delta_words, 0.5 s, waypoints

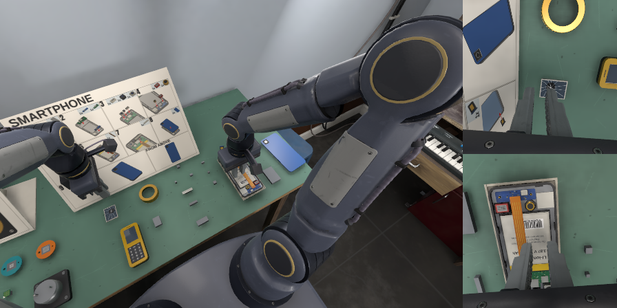R 21 578 343, 0 100 1, -87 0 -50, 16. L -355 550 265, 1 100 1, 50 0 -87, 12. Base. Camera 638, 0 82 58, 100 0 0

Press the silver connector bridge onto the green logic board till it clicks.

R left 164 down 7 near 38 tipaway 6 tipleft 4 open 27 L left 1 tipaway 0 B500500500
